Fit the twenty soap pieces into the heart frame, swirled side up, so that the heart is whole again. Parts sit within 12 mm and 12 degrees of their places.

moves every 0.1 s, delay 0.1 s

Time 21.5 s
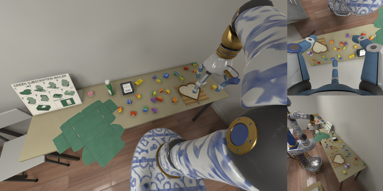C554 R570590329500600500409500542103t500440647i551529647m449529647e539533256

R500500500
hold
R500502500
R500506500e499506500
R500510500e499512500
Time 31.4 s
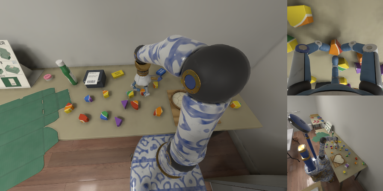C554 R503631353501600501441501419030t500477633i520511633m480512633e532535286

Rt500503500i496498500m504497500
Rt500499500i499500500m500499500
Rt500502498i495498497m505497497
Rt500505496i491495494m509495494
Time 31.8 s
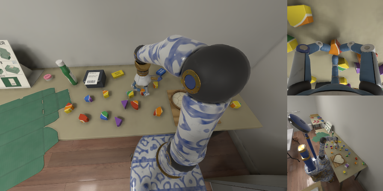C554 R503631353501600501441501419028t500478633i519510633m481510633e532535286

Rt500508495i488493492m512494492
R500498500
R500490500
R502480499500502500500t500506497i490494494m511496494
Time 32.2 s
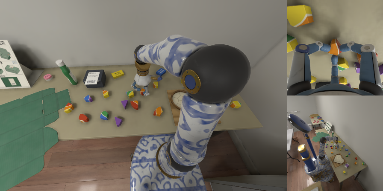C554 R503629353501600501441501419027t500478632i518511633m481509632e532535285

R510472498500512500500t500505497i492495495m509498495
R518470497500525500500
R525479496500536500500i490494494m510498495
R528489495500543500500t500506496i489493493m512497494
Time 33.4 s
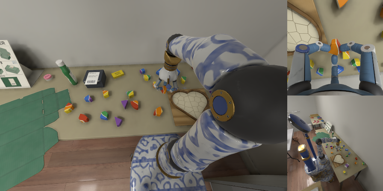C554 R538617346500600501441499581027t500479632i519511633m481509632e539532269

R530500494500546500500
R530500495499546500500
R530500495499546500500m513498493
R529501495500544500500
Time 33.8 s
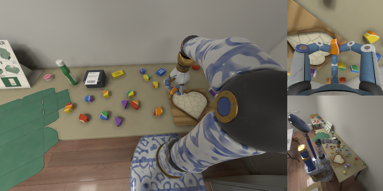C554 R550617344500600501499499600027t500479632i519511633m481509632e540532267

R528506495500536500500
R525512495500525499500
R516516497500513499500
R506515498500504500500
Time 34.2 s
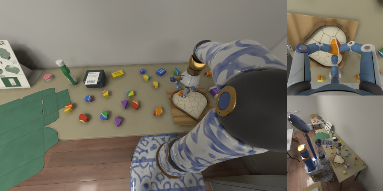C554 R561623342500600501539499592027t500479632i519511633m481509632e540532269

R502509500t500506497i489492492m512500494
Rt500504497i491493493m510501495
hold
Rm509500496
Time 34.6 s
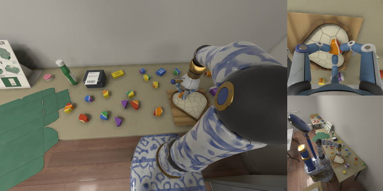C554 R561625342500600501539499592027t500478632i520510633m483511632e540532270

R499500500m508499496
R500502499500499500500
R501504497500498501500
R501504498
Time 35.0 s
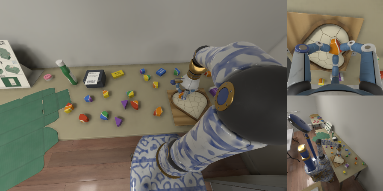C554 R561626341499600501537499593028t500478632i520510633m483511632e541532269

R500505499
R500506499
R500505500t500504498i489495493m506498497
R500504500t500502499i495497497m503499499
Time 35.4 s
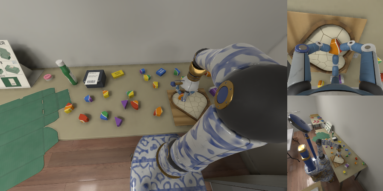C554 R561628341499600501537499593028t500478632i520510633m483511632e541532270

R500503500t500499500i500500501m501500500
Ri501500500m499501500
Rt500498500i502501500
R500499500t500497500i503502500m498502500
Rm496502500
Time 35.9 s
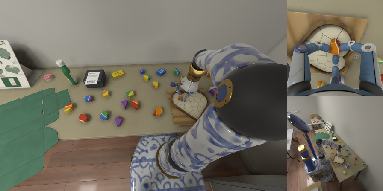C554 R561629341499600501537499593030t500476632i521510633m482512632e541533271

Ri501502500
hold
Ri499501499m499499500
R500493500t500498500i501501499m498500500
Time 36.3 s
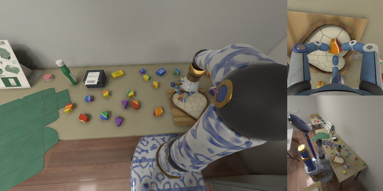C554 R561629341499600501537499593035t500475632i523512633m478513632e541532271

R500483500
R488477497500503500500i501501500
R468476492500508500500
R452481486500512500500
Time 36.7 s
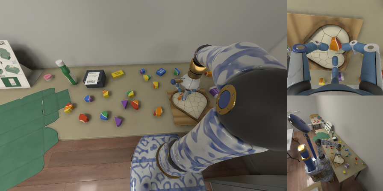C554 R557621340499600502540499591038t500473632i523513632m477513633e539532264

R441491481499515500500
R436498478499517501500
R436500477499517501500
R437499476499518501500
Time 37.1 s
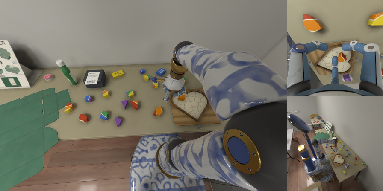C554 R531617332501600502560498580038t500473632i523513632m477513633e537533253

R438500474499518501500e493502488
R438500472498517501500e493502491
R438500471498517501500
R440502470499518501500
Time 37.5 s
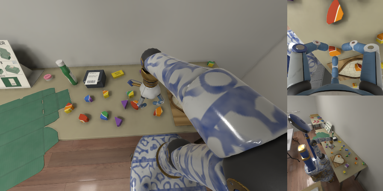C554 R504617321502600501579498561038t500473632i523513632m477513633e535534249

R442504468499518501500
R448507470499515501500
R456509474499511501500
R467508480499507501500
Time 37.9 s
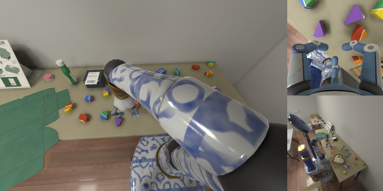C554 R481620308502600501592497540038t500473632i523513632m477513633e533533253

R477507486
R487505492499501502500
R495502497
hold
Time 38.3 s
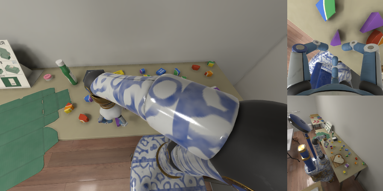C554 R472622303501600501593499536038t500473632i523513632m477513633e532533257

hold
R500501501
R500505503
R501511505501500500500
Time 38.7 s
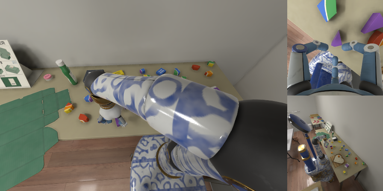C554 R472623303501600500593499536038t500473632i523513632m477513633e532533258

R501514504
R500515503
R500513502
R500509500t500503500i498499500m502499500
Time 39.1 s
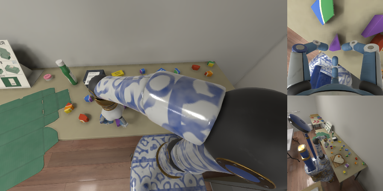C554 R472629305501600501593499536038t500473632i523513632m477513633e532533263

R500505499t500506500i496498500m504498500
R500502500m504498500
R500501500500501500500i496498500m504498500
R500500500t500502500i496498500m504497500
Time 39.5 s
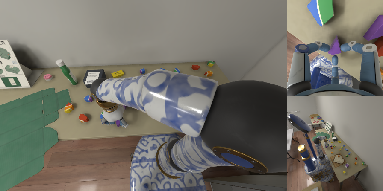C554 R472631305501600501593499536030t500478632i520512632m480512633e531533264

Rt500502500i496498500m504497500
Rt500503500i496497500m504497500
Rt500503500i496497500m504498500
Rt500500499i498499499m502499499
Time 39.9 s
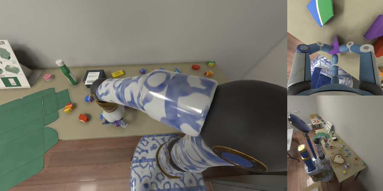C554 R472631305501600501594499535022t500480633i516510633m484509633e531533264

Rt500503497i494496495m507497495
Rt500507496i490494492m511494492
R500498500t500509495i489493491m512493491
R501489500m511493492
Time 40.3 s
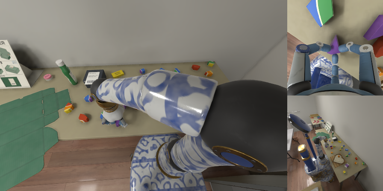C554 R472631305501600501594499535022t500480632i516509633m485509633e531533264

R503479502500499500500i489493492
R516470510501493500500
R531468519501485500500
R547480525500474500500
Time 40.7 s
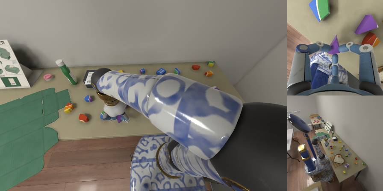C554 R479619309500600502589499546022t500480632i516509633m484509633e533533253

R559493529500464499500
R564500526501460499500
R566501522501459499500
R566501518501459499500
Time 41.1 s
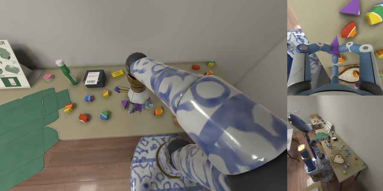C554 R506617320499600502550499587022t500480632i516509633m484509633e537534248

R567502514501459498500
R568502509501459498500
R568501505501458498500
R568501501501458497500
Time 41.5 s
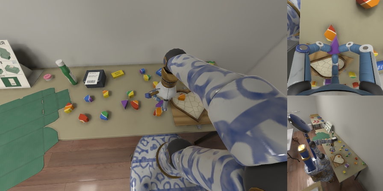C554 R535618324498600502489498599022t500480632i516509633m484509633e541535245

R569501496501459497500
R569501491500460497500
R567502488500463497500
R558506487500473498500
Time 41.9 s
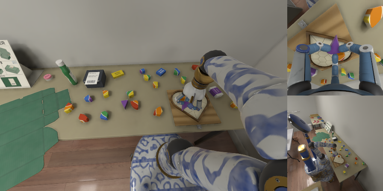C554 R564618320499600502435498576022t500480632i516509633m484509633e545535244

R545511488500485498500
R526515492500493497500
R511516497m510492492
R503510499
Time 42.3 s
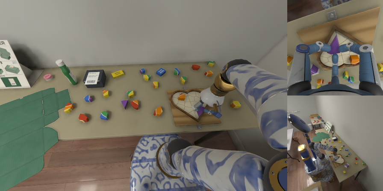C554 R577624317500600502425499566022t500479632i516509633m484509633e546535246

hold
hold
hold
R500501500499500500500
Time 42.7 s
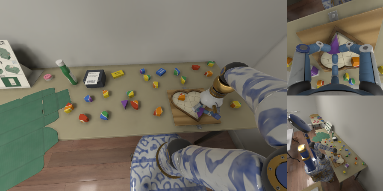C554 R577625316501600502425499566022t500479633i516509633m484509633e546535246

R499503499498500500500
R499504498498500500500
R500505499
R500505500
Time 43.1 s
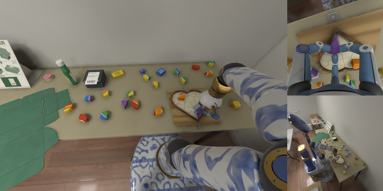C554 R577627316501600500425501566022t500479633i516509633m484509633e546535248

R500505500
R500505499t500507496i491494494m508493494
R500504499t500503499i497498498m503497498
R500502500t500499500i501500500m499500500
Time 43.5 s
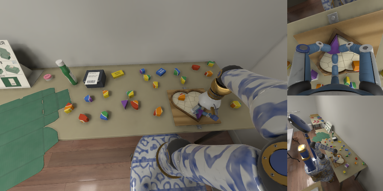C554 R577629316501600500425501566022t500479633i516509633m484509633e546534249

Ri501501500m499501500
Rt500498500i502501500m498501500
Rt500496500i504502500m496503500
Rt500498500
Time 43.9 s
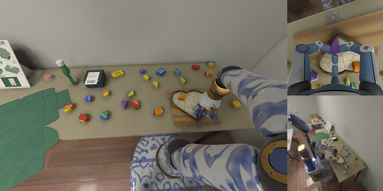C554 R577629316501600500425501566027t500477633i518510633m482510633e546534249

hold
hold
R500489500t500499500i502501500m498501500
R497478501500501500500t500494500i506504500m494504500
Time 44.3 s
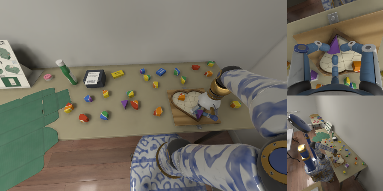C554 R577627316501600500425501566031t500476633i520512633m480512633e546535248

R481475506500508500500t500492500i507504500m493504500
R462477513500517500500m494503500
R447486518500524501500i503502500
R439495521500529501500
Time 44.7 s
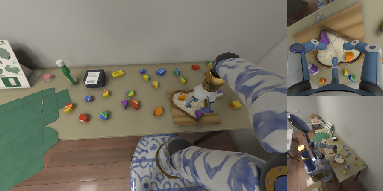C554 R562618321502600500442501581047t500468633i527515633m473516633e544535245

R435500522500532501500
R435501521500532501500
R435501521500532501500
R434501521501532501500
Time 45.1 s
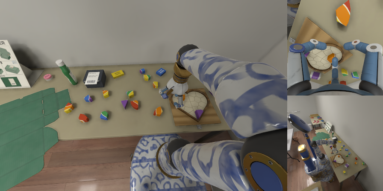C554 R531617332502600500493501600048t500468633i527516633m472516633e540533254

R434501522501533502500
R435501522501533502500
R436504521500532501500
R438507520500530501500
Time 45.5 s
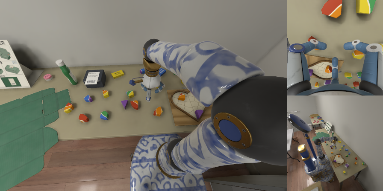C554 R506618340502600500535499594048t500468633i527516633m472516633e536532270

R445510517501524501500
R455511514501517501500
R468510511501510501500
R479507507
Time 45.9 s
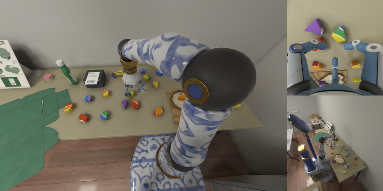C554 R487622347502600500559499581048t500468633i527516633m472516633e530535284

R490503503500501501500
R497501501
hold
hold
R501509502501500501500
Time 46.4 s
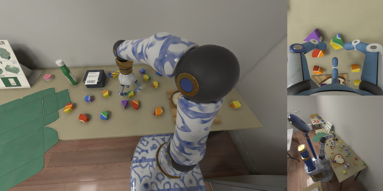C554 R484623347501600500560499580048t500468633i527516633m472516633e529535286

R501517503501499501500
R501517502501499500500
R501513501t500502500i498498500m502499500
R500508500t500505500i496497500m504498500
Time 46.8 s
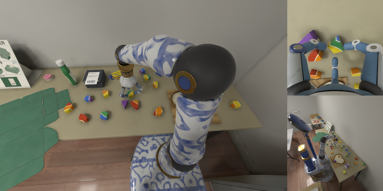C554 R484629348501600501559499581048t500468633i527516633m472516633e528536288

Rt500504500i496497500m505498500
R500500500i495498500m505498500
R500500500t500506500i495498500m505497500
Ri495498500m504497500
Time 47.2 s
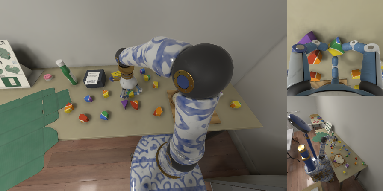C554 R484630348500600501559499581037t500472633i522513633m478513633e528536289

Ri496497500m504497500
Rt500501498i497498498m504497497
Rt500504496i493495495m508495494
Rt500508495i488493492m512493492
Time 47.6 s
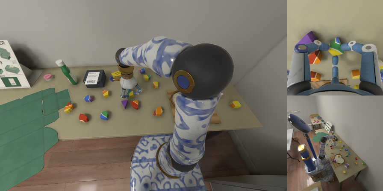C554 R484630348500600501559499581034t500474633i521512633m479512633e528536289

Rt500509495m513493492
R500498500m512492492
R500490500i488495493
R503479500500498500500i489496493
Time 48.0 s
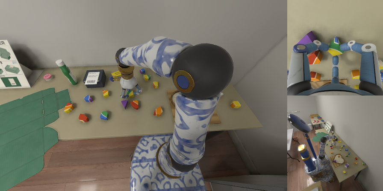C554 R484630348501600501559499581032t500474633i519510632m480514633e529536288

R515470497500489500500i491497495m511490492
R528468495500479500500
R540478493500467500500
R546491492500457500500m511489492
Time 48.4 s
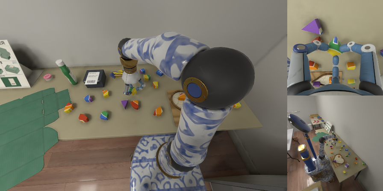C554 R493618347500600502539498592032t500474633i518511631m480514633e533533278

R549498491500453500500
R550500490500453499500
R550500490500452499500
R550500491500452499500t500510494i493495496m510488492
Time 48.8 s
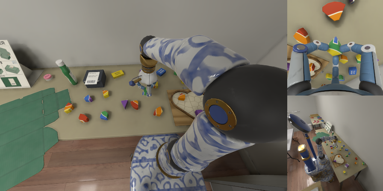C554 R514617342500600502469498595032t500474633i518511631m480514633e537532266

R550501491500453499500
R550501490500453499500
R551501491500452498500
R550501491501453498500
